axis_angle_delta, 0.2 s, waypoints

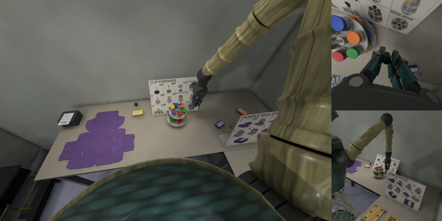R 653 -351 191, 0 0 -100, -3 -100 0, 19. Base. Camera 127 -16 781, 64 -13 -76, -19 -98 0

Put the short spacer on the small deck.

position: 0.6 4.6 2.4; rotation: 0.45 -0.08 0.89 1.1; gripper: 1.4
base: 0.0 0.0 0.0
